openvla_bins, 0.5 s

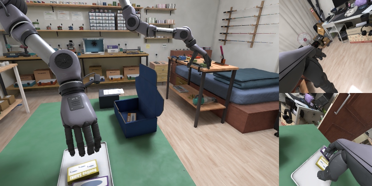R -139 135 429, -1 93 37, 53 32 -78, 52, tips 15 13 125, 24 80 125, 5 81 125, -14 81 122, -35 81 109. L 373 -167 966, 0 93 36, -98 -8 20, 96, tips 15 12 123, 26 -105 124, 5 -106 125, -16 -106 122, -40 -102 103. Base. Camera 358, 0 -93 -36

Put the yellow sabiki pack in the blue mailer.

115 158 115 128 157 137 140 128 128 128 128 128 128 128 128 128 128 128 128 128 128 128 128 128 128 128 128 128 255 128 128 128 128 128 128 128 128 128 128 128 128 128 128 128 128 128 128
